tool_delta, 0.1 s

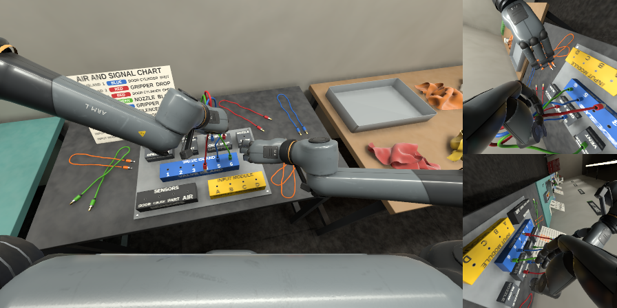R 81 497 326, -7 76 65, -100 -5 -5, 29, tips 16 24 123, 26 70 124, 6 70 124, -15 70 121. L -71 447 378, -35 81 47, -92 -22 -31, 0, tips 17 -36 108, 24 -52 109, 6 -45 64, -14 -43 56. Base. Head 0 57. Camera 715, 0 84 54, 100 0 0

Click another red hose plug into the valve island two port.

R500500500500500500499t500500500i500499500m500501500r499501500 L500500500500500500500t501493497i499507495m500500500r500500500 B500500500
